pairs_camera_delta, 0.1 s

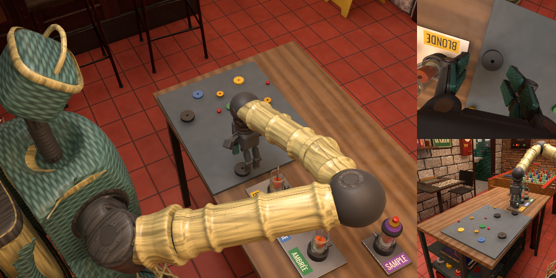R 119 59 1497, 7 65 76, -43 -66 61, 70. Base. Camera 2124, -7 -65 -76

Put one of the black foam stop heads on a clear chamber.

position x=-6 y=+13 z=+26 rotation rx=+0.5 ry=-0.1 rz=+0.0 | base forward=+0 left=+0 turn_left=+0.0
